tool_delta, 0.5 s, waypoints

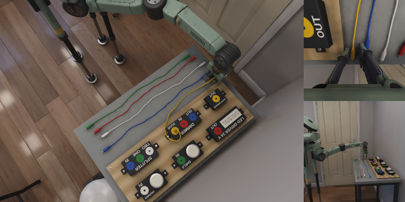R 285 992 385, 3 100 3, -61 0 79, 24. Base. Camera 1011, 0 96 26, 100 0 0

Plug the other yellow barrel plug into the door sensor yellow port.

R500500500500500500476 B500500500
